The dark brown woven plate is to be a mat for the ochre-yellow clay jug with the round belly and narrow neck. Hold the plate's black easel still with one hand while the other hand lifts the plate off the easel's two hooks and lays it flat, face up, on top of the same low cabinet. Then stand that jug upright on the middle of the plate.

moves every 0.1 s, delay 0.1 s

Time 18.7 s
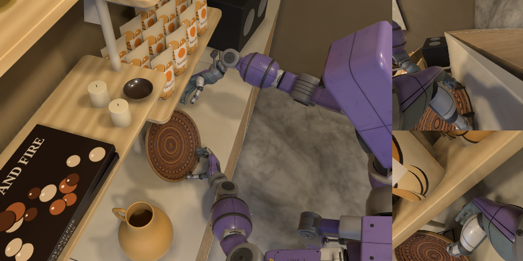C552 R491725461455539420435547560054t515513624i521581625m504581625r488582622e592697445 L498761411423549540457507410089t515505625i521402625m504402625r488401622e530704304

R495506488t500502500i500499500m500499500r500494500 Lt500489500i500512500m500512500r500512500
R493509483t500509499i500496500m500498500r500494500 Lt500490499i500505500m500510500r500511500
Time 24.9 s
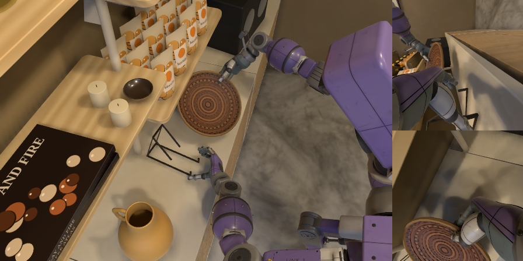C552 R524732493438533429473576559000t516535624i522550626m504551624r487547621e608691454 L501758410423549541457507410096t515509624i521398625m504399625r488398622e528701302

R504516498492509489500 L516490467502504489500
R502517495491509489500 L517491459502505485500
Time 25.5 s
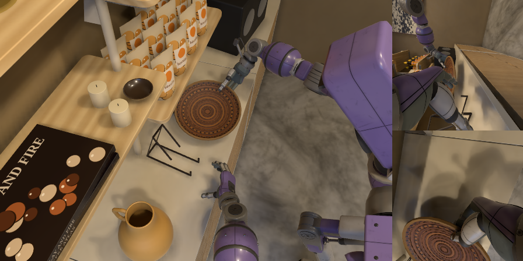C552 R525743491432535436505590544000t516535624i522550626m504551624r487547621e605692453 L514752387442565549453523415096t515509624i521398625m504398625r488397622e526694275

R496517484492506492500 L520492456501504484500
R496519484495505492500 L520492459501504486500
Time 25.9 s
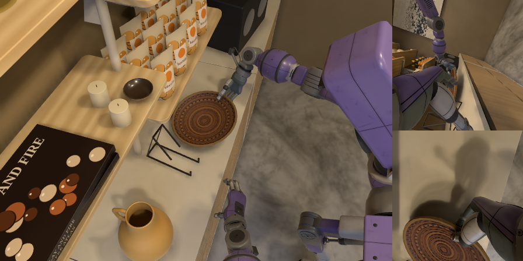C552 R524751484431538439521592533001t516535624i520551626m504551624r488547621e602695450 L524749368461575554454535418096t515509624i521398625m504398625r488397622e531689256

R499514496505500494500 L513495475500502491500
R500511499505500495500 L507497485
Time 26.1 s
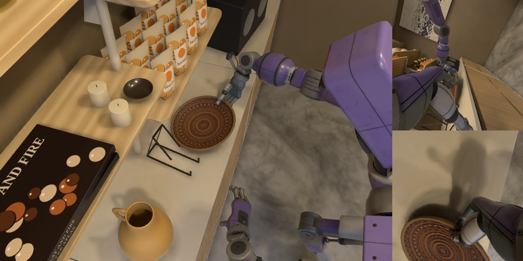C552 R523755482432542441527590533000t515535624i520551626m504551624r488547621e602696450 L528747361469577555455539420096t515509624i521398625m504398625r488397622e534686250

R499509500504500496500
R499509501504500497500
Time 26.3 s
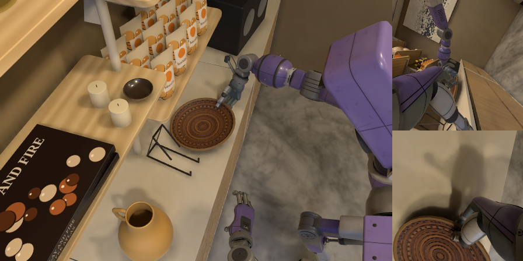C552 R523758482433547442530588537000t515536624i520551626m504551624r488547622e602696449 L530746358473579556456541420096t515509624i521398625m504398625r488397622e536685247

R500507500504500498500
R501504499502500498500
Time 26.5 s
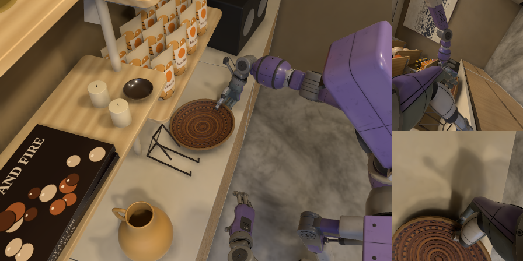C552 R523760482435550444532586539000t515536624i520551626m504552624r488548622e601697449 L530747358473579556456541420096t515509624i521398625m504398625r488397622e536685247

R500501500
hold
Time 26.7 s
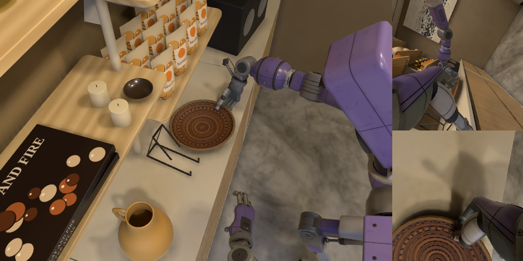C552 R523761482435552445533585541000t515536624i520551626m504552625r488548622e601697449 L530747358473579556456541420096t515509624i521398625m504398625r488397622e536685247

hold
Rt502523491i499482492m500498499r501495497
R501499501t501508498i500494498m500499500r500498499
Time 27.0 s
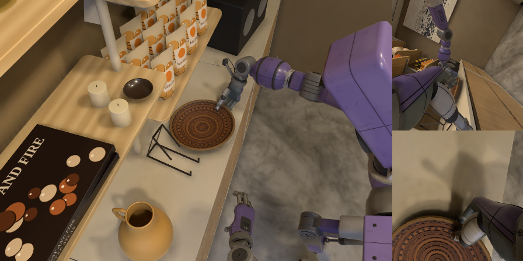C552 R523761482435552445534585541000t515536624i520551626m504552625r488549622e601697449 L530747358473579555456541420096t515509624i521398625m504398625r488397622e536685247

Rt500499500i500501500m500501500r500501500
R501498501t500499500i500501500m500501500r500501500
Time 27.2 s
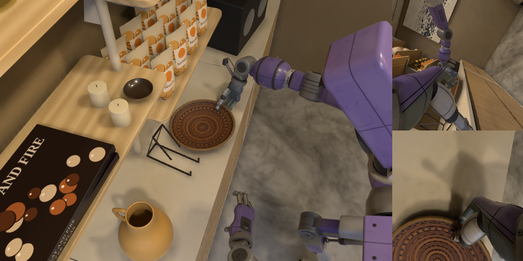C552 R523761482435552445534585541002t515535624i521552626m504552625r487549622e601697449 L529747358473579555456541420096t515509624i521398625m504398625r488397622e536685247

R501498501t500499500i500502500m500502500r500501500
R502498503t500499500i500507502m500503500r500502500
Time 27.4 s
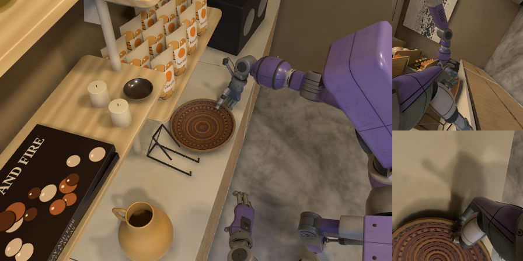C552 R523761482435553445534585541004t515533624i520551626m504553625r487550623e601697449 L529747358473579555456541420096t515509624i521398625m504398625r488397622e536685247

R505497507t500496500i500509501m500507500r501507500
R510494512t500490499i500519499m500512500r500516499
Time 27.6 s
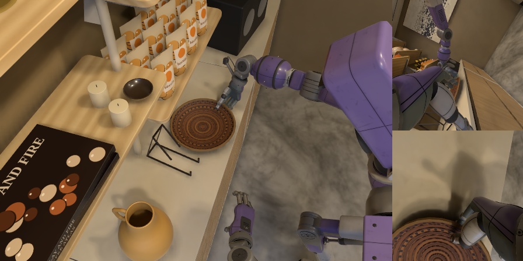C552 R524760483435553445534585541007t515533624i520554627m504555625r487552623e601696449 L529747358473579555456541420096t515509624i521398625m504398625r488397622e536685247

R514490517t500486500i500517499m500516500r500519500
R514484518t500484500i500518497m500516500r500516499
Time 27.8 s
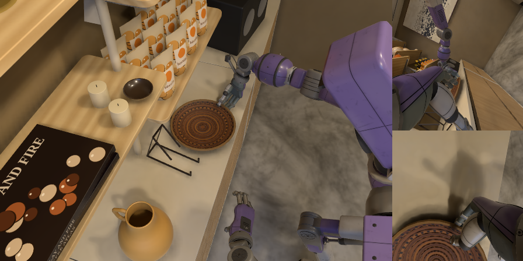C552 R527759486435553445534585541022t515527624i520563627m504563625r487562622e602695450 L529747358473579555456541420096t515509624i521398625m504398625r488397622e536685247

R506475509499499500500t500483500i501517499m500517500r501515500
R496467496498499500500t500483500i501517499m500517500r500517499
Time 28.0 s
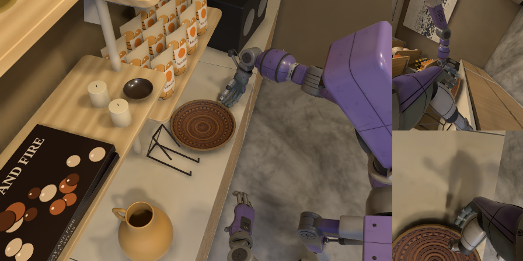C552 R529755490435552445534585541043t515516624i520575625m504574625r487573622e602693451 L529747358473579555456541420096t515509624i521398625m504398625r488397622e536685247

R486463482497498500500t500482500i500517500m500518500r500516501
R479463472496497501500t501485500i500517500m500518500r500519500e502498501
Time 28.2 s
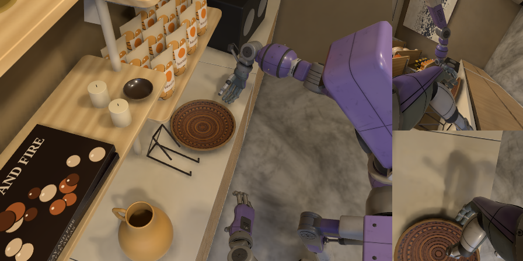C552 R527747488436552443533585540065t515505624i521586625m504585625r488584622e604691453 L529747358473579555456541420096t515509624i521398625m504398625r488397622e536685247

R475463465496498501500t501488499i500510501m500514500r500516499
R475464462496498501500t500494500
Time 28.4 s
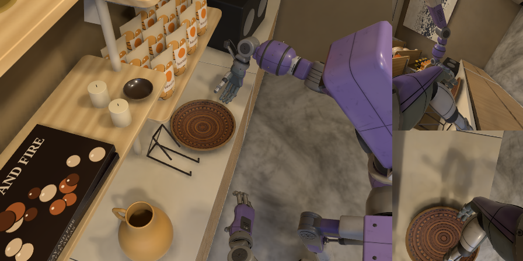C552 R522738481437549440532587538087t515495624i521598626m504597625r488596623e605690453 L529747358473579555456541420096t515509624i521398625m504398625r488397622e536685247

R476465460497498501500i500503500
R476468459497498501500r500501500
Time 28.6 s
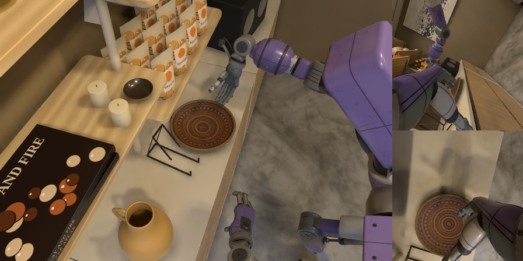C552 R517730472437548439531588536095t515491624i521600626m504602625r488602621e605690453 L529747358473579556456541420096t515509624i521398625m504398625r488397622e536685247

R476468456498497501500
R477470455498497501500
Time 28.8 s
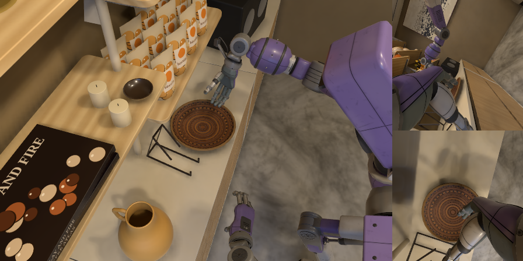C552 R512723463438546437530589535095t515491624i521601626m504602625r488603621e603690453 L529747358473579555456541420096t515509624i521398625m504398625r488397622e536685247

R478471454499498501500
R479472452500497501500
